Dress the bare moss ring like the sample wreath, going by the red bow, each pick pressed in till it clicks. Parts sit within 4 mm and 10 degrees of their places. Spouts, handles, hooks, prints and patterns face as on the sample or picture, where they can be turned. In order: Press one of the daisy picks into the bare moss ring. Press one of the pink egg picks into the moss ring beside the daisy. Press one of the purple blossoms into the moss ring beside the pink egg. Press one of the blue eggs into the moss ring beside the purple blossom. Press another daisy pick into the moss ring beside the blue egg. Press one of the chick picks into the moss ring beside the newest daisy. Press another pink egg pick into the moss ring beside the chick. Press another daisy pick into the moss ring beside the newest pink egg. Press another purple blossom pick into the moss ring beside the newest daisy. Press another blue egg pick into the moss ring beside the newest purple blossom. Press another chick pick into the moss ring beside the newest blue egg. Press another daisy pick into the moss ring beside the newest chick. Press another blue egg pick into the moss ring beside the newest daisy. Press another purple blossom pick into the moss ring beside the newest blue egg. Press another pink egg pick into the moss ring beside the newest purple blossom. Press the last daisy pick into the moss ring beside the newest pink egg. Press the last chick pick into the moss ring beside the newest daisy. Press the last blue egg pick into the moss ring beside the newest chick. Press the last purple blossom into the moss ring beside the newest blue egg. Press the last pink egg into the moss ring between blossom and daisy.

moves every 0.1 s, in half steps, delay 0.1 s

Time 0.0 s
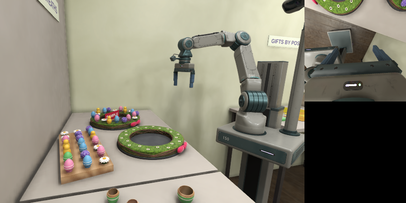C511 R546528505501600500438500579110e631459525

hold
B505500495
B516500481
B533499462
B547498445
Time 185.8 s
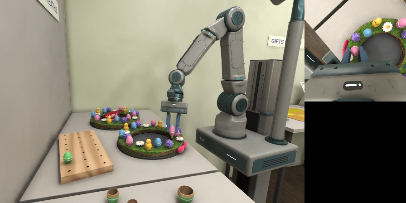C511 R523571429492595470404501528027e583448458

R500508500
hold
hold
R500506500
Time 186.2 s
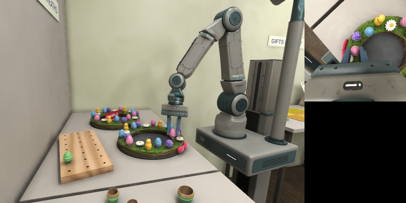C511 R524573429492595471404500528027e582449458

R500514500
R500522500
R500522500
R500514500
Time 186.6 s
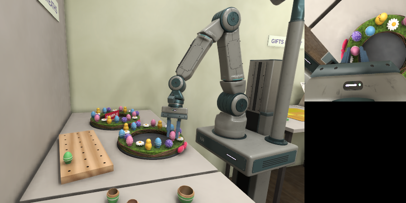C511 R524577429492595471404500528027e579449457

R500506500
hold
hold
R500510500
R500520500
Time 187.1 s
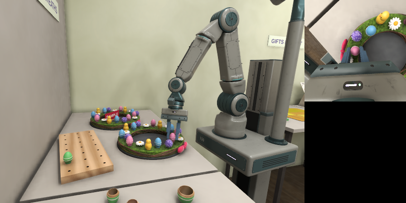C511 R524577429491595471404500528027e577450456

R500526500
R500524502e477508488
R500524500
hold
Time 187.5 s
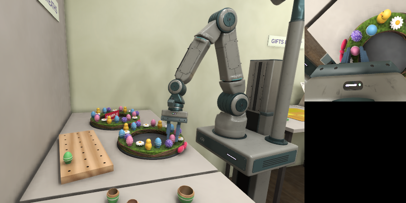C511 R524580429491595469404500528027e575450455

hold
R500522500
hold
R500520500
R500506500
R500494500
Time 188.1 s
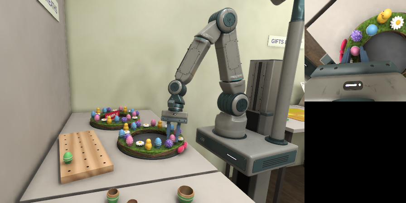C511 R524580429491595470404500528027e575450455

R500492500
hold
hold
R500492500500500500511
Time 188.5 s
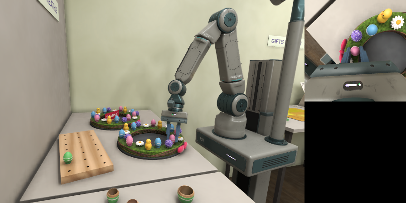C511 R524580429491595471404500528027e576450455

hold
hold
hold
R500498500
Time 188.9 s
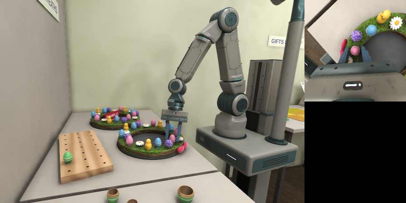C511 R523579429491595471404500528038e577450455

R502478500
R500454500
R500430500
R500418500
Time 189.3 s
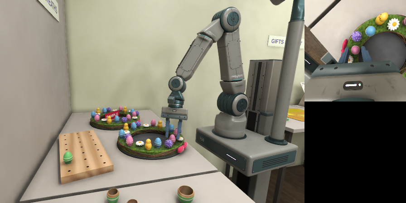C511 R524574428491595471404500528038e581449457

R500414500
R500418500
R500434500
R500456500
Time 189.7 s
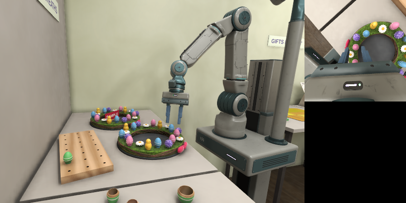C511 R524557429491595471404500528038e595447462

R500478500
hold
hold
hold
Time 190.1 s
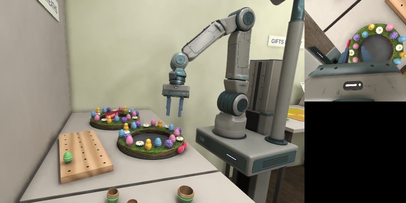C511 R524551429491595471404500528038e599447464

hold
hold
hold
R498502502
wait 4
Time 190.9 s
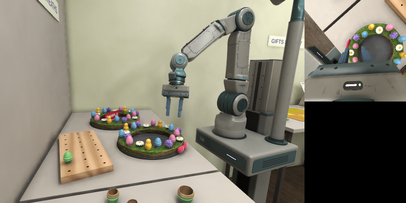C511 R523552429491595471404500528038e599447464

hold
hold
hold
hold
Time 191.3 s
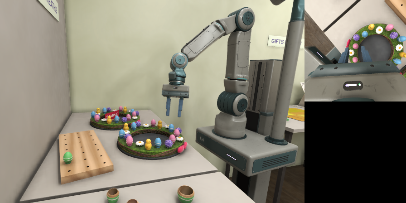C511 R523552429491595471404500528038e599447464

hold
hold
hold
hold
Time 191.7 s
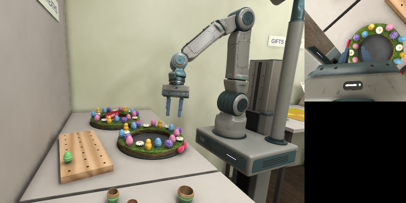C511 R523552429491595471404500528038e599447464

done
